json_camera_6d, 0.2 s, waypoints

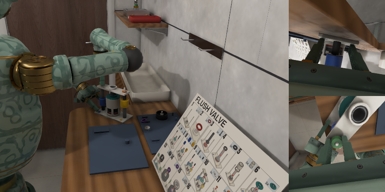R -204 -68 1213, -3 91 41, 27 40 -88, 24. L -220 53 1275, 70 68 -22, 55 -32 77, 55. Base. Camera 594, 3 -91 -40
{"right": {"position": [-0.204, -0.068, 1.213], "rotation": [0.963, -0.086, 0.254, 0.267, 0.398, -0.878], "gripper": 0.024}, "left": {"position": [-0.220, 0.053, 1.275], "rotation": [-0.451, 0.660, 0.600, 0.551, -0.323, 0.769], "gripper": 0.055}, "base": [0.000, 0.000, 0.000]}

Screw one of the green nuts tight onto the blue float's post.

{"right": {"position": [-0.202, -0.069, 1.214], "rotation": [0.983, 0.100, -0.156, -0.183, 0.390, -0.902], "gripper": 0.013}, "left": {"position": [-0.222, 0.063, 1.280], "rotation": [-0.468, 0.645, 0.603, 0.551, -0.321, 0.771], "gripper": 0.055}, "base": [0.000, 0.000, 0.000]}
